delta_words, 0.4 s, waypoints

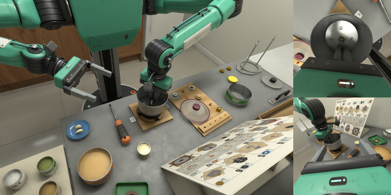R -128 368 383, 94 26 -23, -23 0 -97, 110. L 57 488 444, 0 100 0, -85 0 53, 9. Base. Camera 550, 4 74 67, 100 -6 0

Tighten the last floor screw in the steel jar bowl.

L up 9 near 1 tipaway 0 open 14 B500500500
